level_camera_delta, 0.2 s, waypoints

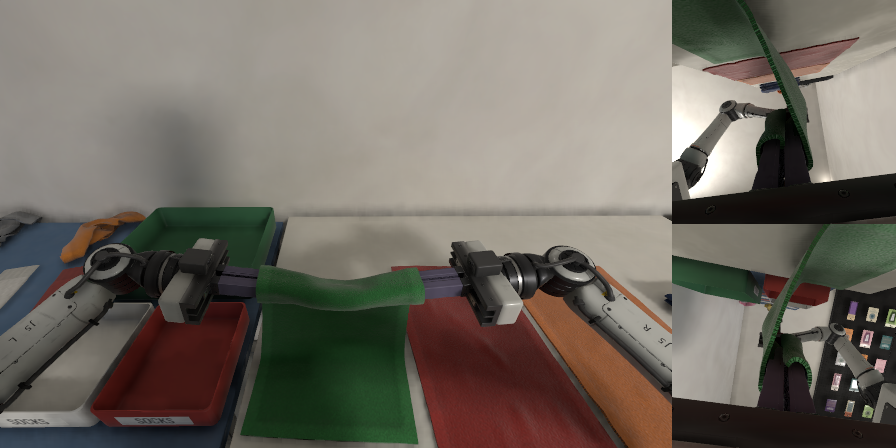R 80 320 289, -99 13 -1, 1 4 -100, 3. L -67 318 290, 99 14 0, 1 -3 100, 3. Base. Head 0 34. Camera 1302, 0 57 82, 100 0 0

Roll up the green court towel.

R500500499500500500497 L500500499500500500497 B500500500 E500501
